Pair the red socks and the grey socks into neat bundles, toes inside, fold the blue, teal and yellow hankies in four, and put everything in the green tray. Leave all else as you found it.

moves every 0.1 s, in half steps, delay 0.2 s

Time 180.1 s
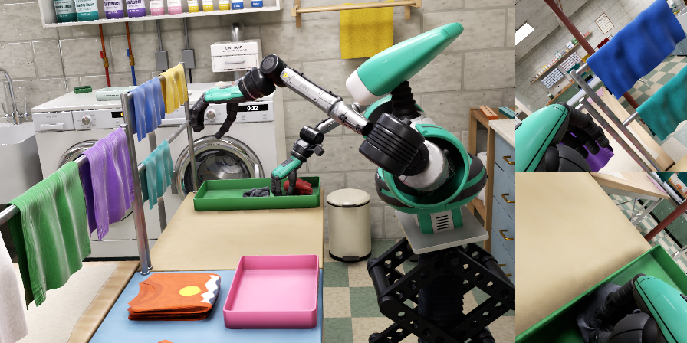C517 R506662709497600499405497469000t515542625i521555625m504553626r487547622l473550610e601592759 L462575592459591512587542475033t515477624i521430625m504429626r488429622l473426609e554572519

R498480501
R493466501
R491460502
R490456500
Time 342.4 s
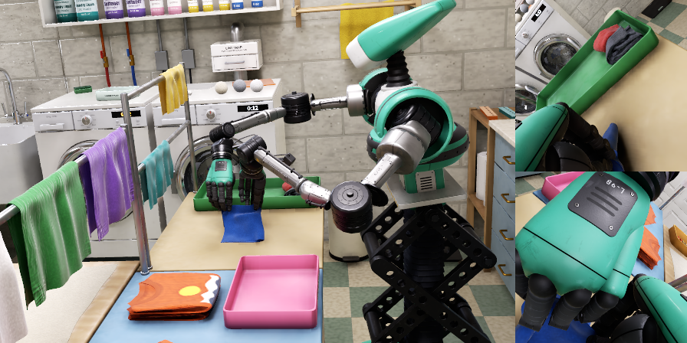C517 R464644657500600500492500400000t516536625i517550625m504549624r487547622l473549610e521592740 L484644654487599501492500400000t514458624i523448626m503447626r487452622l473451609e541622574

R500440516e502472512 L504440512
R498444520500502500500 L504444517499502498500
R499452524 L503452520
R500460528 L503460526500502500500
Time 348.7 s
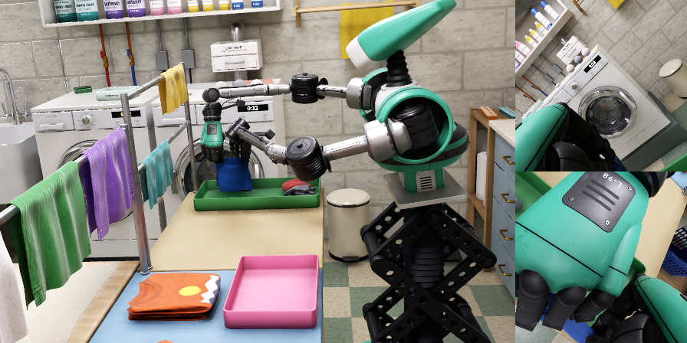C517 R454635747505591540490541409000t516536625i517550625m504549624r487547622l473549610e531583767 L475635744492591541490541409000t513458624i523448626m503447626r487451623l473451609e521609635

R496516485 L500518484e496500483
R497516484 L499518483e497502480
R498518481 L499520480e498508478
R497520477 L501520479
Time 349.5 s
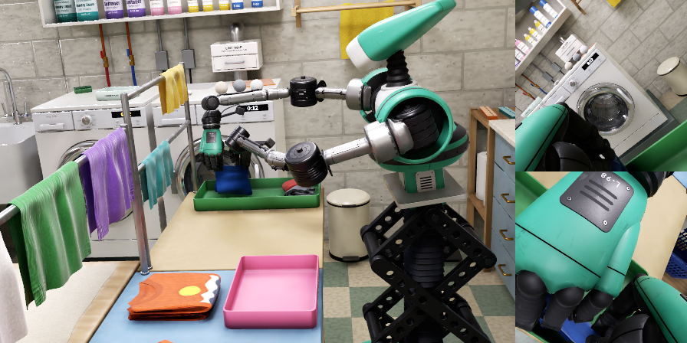C517 R453641740505591541490541409000t516536625i517550625m504549624r487547622l473549610e529586764 L474641737491591541490541409000t513458624i523448626m503447626r487451623l473451609e520612627

R495518468 L498520468
R495520468 L498522468
R496522470 L498524468502500499500
R496526470 L498526468
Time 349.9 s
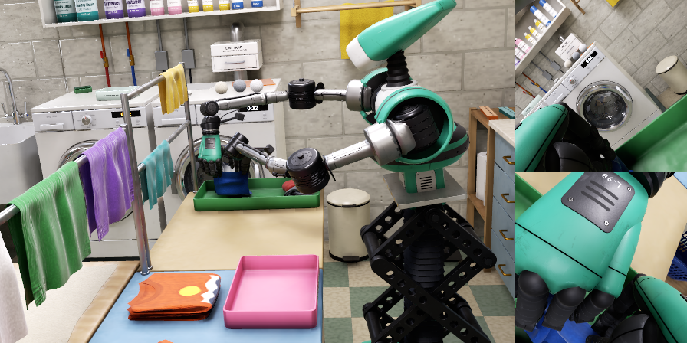C517 R452645734505591540490541409000t516536625i517550625m504549624r487547622l473549610e528588761 L473645731491591542490541409000t513458624i523448626m503447626r487451622l473451609e521615622

R496526470503500500500 L499526470502500499500
R496526470 L499528470
R496524473503500500500 L497526471503500500500
R497524474e491504479 L497526471
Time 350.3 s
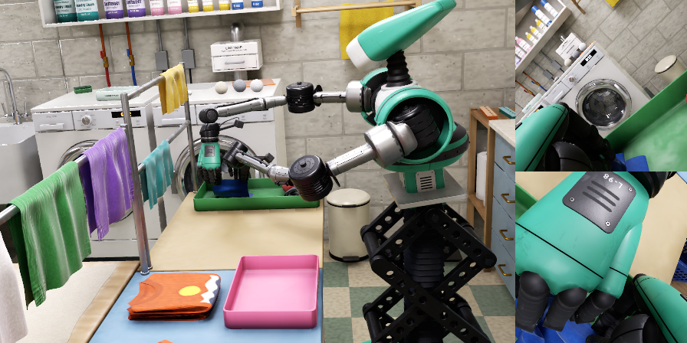C517 R452650727505591542490542410000t516536625i517550625m504549624r487547622l473549610e526590757 L473650725492590543490542410000t513458624i523448626m503447626r487451622l473451609e522619617

R497524474503498500500 L499526473503500500500
R497522474 L500526474502500499500
R497522477 L498524476502500499500
R497516477 L500518477
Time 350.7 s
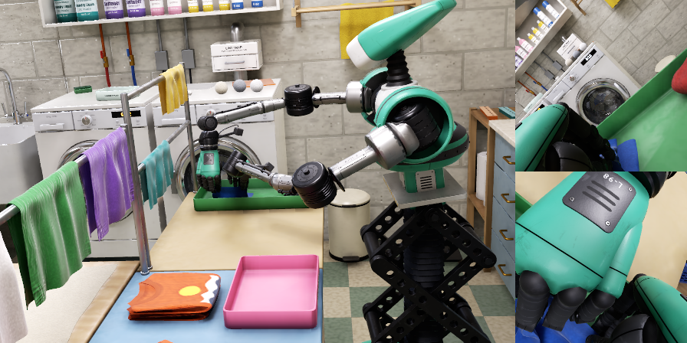C517 R451656721505590543491544410000t516536625i517550625m504549624r487547622l473549610e524591753 L472656719492589544490544410000t513458624i523448626m503447626r487451622l473451609e524622613

R497514480 L500516477
R498512478 L498514478
R498510481 L499514480
R497508484 L499512483
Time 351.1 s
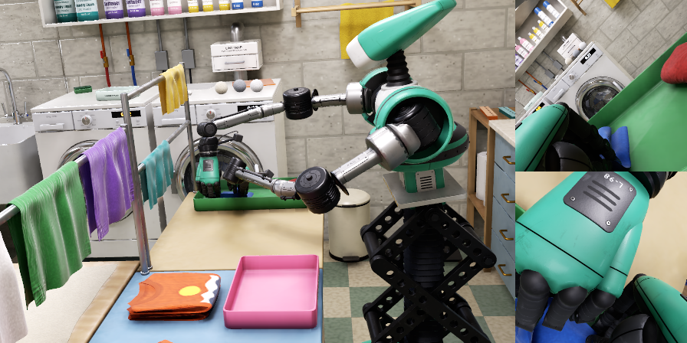C517 R451658718505590543491543410000t516536625i517550625m504549624r487547622l473549610e523593749 L472658715492589545490544411000t513458624i523448626m503447626r487451622l473451609e526624610

Rm500496498
R499504493t501524490
L500502497
hold
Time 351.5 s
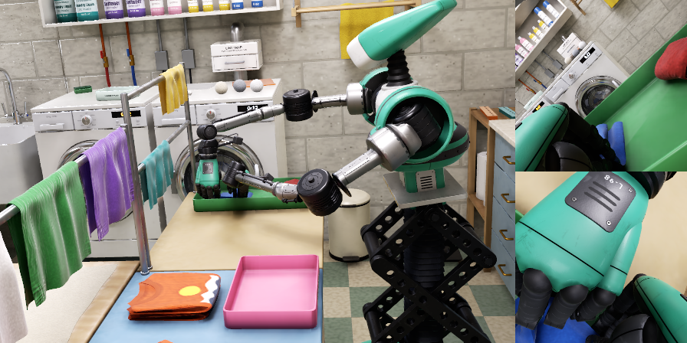C517 R450659716504590543491543410000t516536625i517551625m504548624r487547622l473549610e523594748 L471660713492589545490544411000t513458624i523448626m503447626r487451622l473451609e526625609

hold
Lt504479491
L502500499t504484493i498509496m501505497r500499500l499498500
Lt502497498i498499499m501497499r500492500l499493501
Lt502510500i499487501m501490499r500488500l499487501
L499500498t502513501i499487500m501489500l500485500
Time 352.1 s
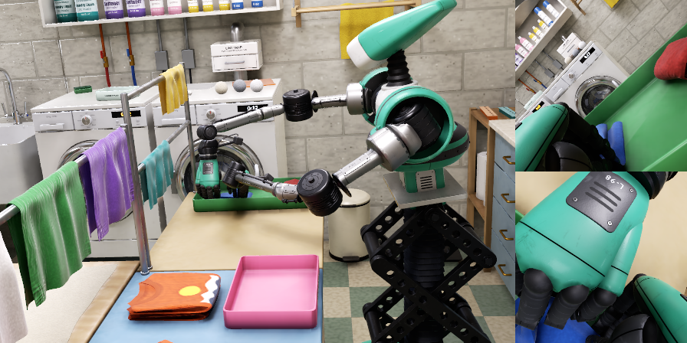C517 R450659716504590543491543410000t516535625i517550625m504548624r487547622l473549610e523594748 L471660713492589545490544411000t513458624i522448626m503447626r487450622l472450609e527625609

Lt501513501m500491500r500491499l501491499
Lt500506500i500497499m500497500l501494499
Lt500502500
hold
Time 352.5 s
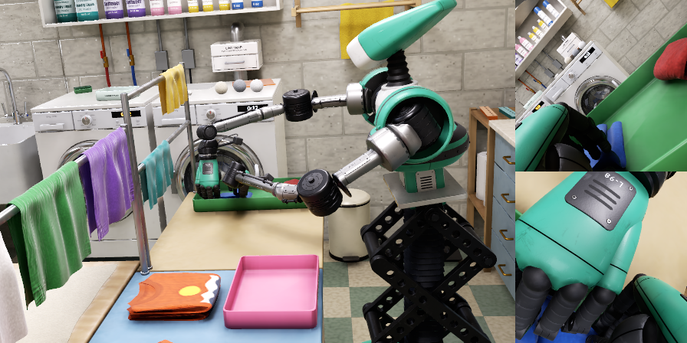C517 R450659716504590543491543410000t516535625i517550625m504548624r487547622l473549610e523594748 L471660712492589545490544411021t515470624i521435626m504435625r487437622l472435609e526625609

L500498500497500500500
L502496499493500501500
L504492499491500502500
L507488497488500502500
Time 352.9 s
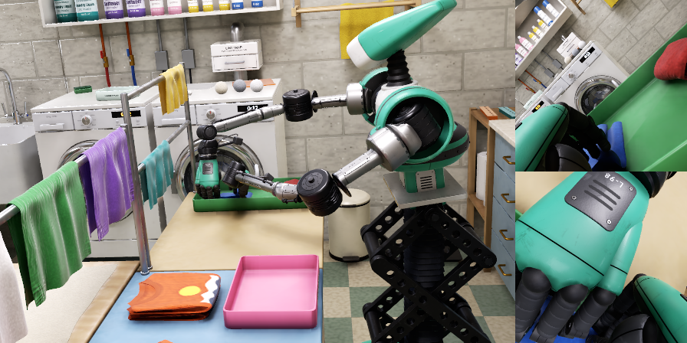C517 R450659716504590543491543410000t516535625i517550625m504548624r487547622l473549610e523594748 L471660712492590543490542410021t515471624i521435625m504435625r487435621l472433609e526624609

L511482494484500503500
L509478492481500502500
L506474498480500501500
L505470506476500499500
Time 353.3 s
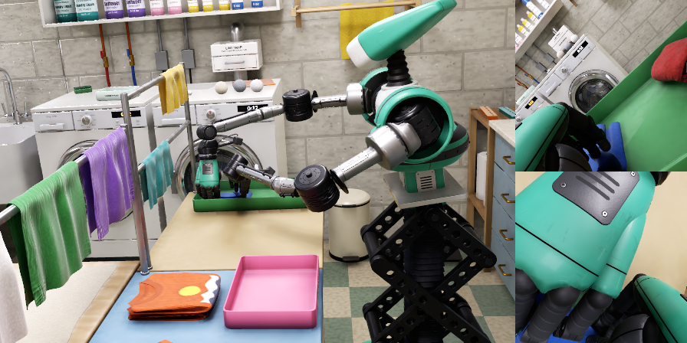C517 R450659716504590543491543410000t516535625i517550625m504548624r487547622l473549610e523594748 L473657711491593534490533406021t515471624i521435625m504435625r487435621l472433609e524619607

L503466516476502499500
L500468523478502498500
L499478518486500498500
L499490508494500499500
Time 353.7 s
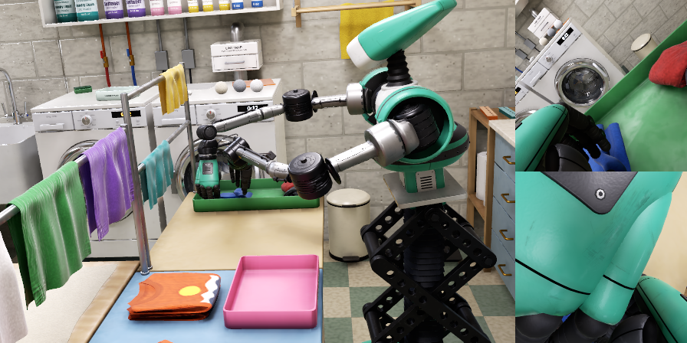C517 R450659716504590543491543410000t516535625i517550625m504548624r487547622l473549610e523594748 L474650713492598517489516402021t515471624i521435625m504435625r487435621l472433609e520610613

hold
hold
hold
L499496486504498499500t500501500i500499500m500499500r500498500l500499500
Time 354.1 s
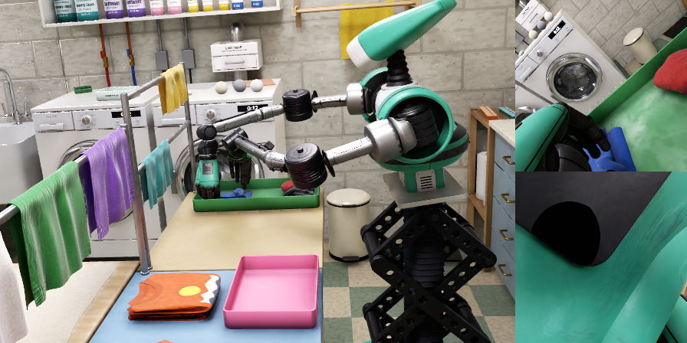C517 R450659716504590543491543410000t516535625i517550625m504548624r487547622l473549610e523594748 L474649714492599515489514402021t515471624i521435625m504435625r487435621l472433609e519609615

Rt501521493i503488496m501499499r500502500l499502500 L496494473507496499500t500507500i500493500m500493500r500493500l500493500
Rt500509497i504498499m500506500r500509500l498507500 L494492461510494500500t500508500i500492500m500492500r500492500l500492500
Rt498498499i502511501m500511501r500513500l499512500 L496490460510494500500e507506451
R502498499493500501500t497495500i501511500m500510501r500509500l500514500 L498488456512492498500l500498500e509504447
